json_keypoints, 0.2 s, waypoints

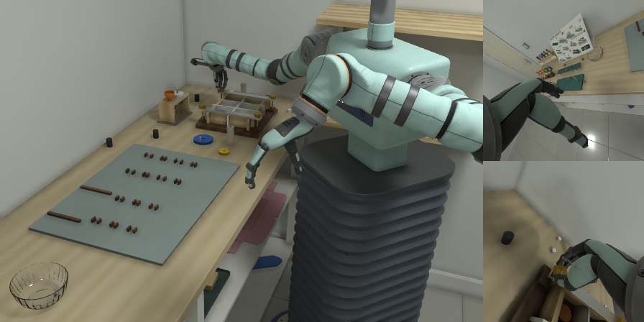R 118 -815 87, 0 0 -100, -76 -65 0, 17, tips 12 26 104, 19 53 104, 4 57 105. L 484 313 362, 0 0 -100, -100 0 0, 81, tips 13 10 103, 18 -89 104, 3 -90 105. Base. Camera 886 1017 828, -38 -79 -48, -91 42 2
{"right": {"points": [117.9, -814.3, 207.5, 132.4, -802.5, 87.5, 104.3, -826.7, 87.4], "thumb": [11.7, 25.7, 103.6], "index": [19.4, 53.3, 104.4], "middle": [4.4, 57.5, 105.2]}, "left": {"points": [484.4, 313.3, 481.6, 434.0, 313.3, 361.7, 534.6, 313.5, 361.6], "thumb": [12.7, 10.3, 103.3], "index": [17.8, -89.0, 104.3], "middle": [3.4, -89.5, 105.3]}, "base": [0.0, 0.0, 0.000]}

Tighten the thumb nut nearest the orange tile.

{"right": {"points": [117.2, -812.4, 208.4, 125.1, -804.6, 88.4, 108.9, -820.7, 88.5], "thumb": [13.2, 34.7, 101.1], "index": [18.9, 49.8, 103.4], "middle": [4.4, 51.5, 103.2]}, "left": {"points": [484.2, 314.1, 481.5, 433.8, 314.1, 361.6, 534.4, 314.2, 361.5]}, "base": [0.0, 0.1, 0.000]}
